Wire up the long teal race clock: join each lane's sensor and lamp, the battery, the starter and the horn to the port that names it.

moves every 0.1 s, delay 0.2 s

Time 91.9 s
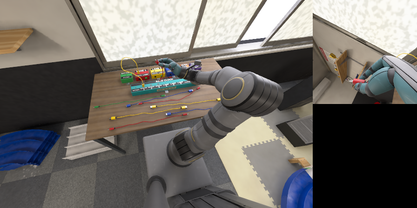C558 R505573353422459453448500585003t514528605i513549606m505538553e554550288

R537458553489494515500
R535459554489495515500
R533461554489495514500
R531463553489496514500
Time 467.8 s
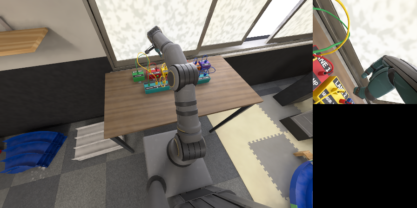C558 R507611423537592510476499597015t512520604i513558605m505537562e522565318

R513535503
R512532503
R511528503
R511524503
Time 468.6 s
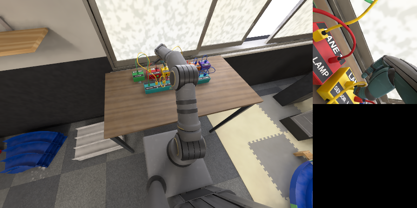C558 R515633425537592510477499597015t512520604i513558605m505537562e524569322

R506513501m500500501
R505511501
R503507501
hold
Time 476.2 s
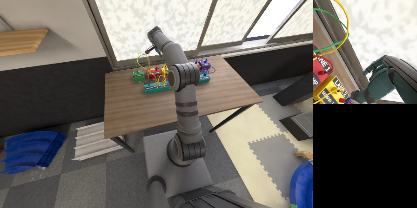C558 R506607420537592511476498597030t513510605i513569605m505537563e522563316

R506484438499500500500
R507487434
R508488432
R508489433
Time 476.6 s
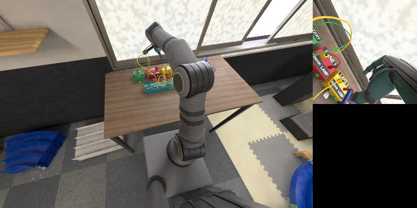C558 R506599403537592511476498597033t513508605i513570605m505537563e525551300

R508491441
R507493452
R504496471
R502498486
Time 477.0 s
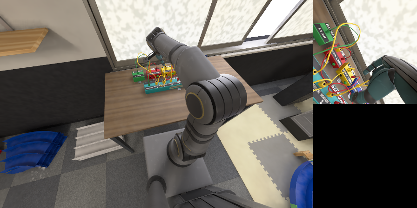C558 R508595381537592511476498597033t513508605i513570605m505537563e528544278

hold
hold
hold
hold
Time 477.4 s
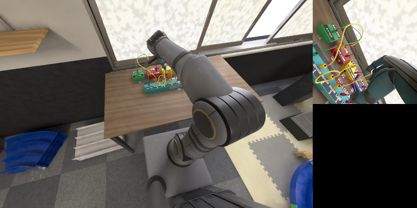C558 R509594373537592511476498597033t513508605i513570605m505537563e530544271

hold
hold
R501499502
hold
R501500501
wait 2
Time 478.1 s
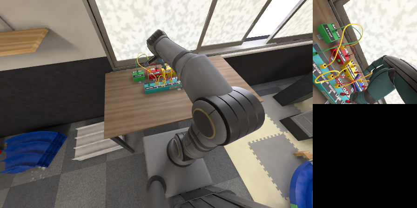C558 R509593374537592510476499597033t513508605i513570605m505537563e530544271

hold
hold
hold
hold
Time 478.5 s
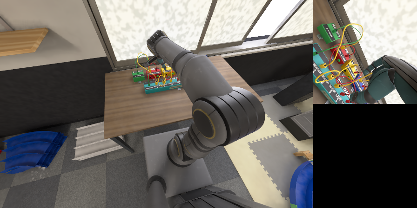C558 R509594373537592510476499597033t513508605i513570605m505537563e530544271

hold
hold
hold
hold
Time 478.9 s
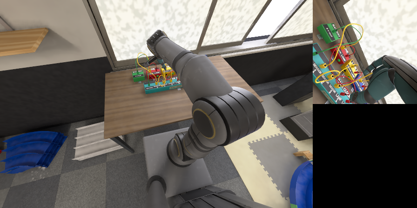C558 R509594373537592510476499597033t513508605i513570605m505537563e530544271

done
